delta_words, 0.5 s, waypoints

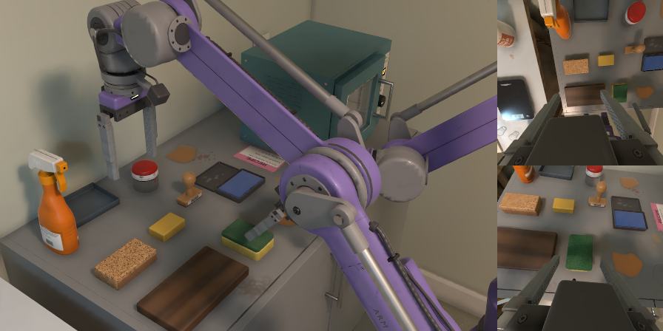R 46 705 884, -49 80 35, 58 0 81, 80. L -188 523 822, 0 100 0, 58 0 82, 80. Camera 782, 1 54 84, 100 -2 0

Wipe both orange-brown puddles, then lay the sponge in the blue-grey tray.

R left 9 down 18 away 6 tipaway 0 L right 0
